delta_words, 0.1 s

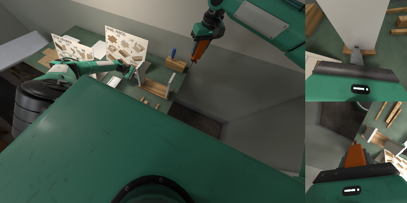R 224 353 439, 0 100 -1, -99 0 -16, 42. L -111 733 560, 79 57 -22, -46 30 -84, 0. Base. Head 28 65. Camera 774, 0 91 42, 100 0 0

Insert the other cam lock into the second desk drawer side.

R up 1 tipaway 0 close 10 L right 5 up 2 near 3 open 1 B500500500 E501500
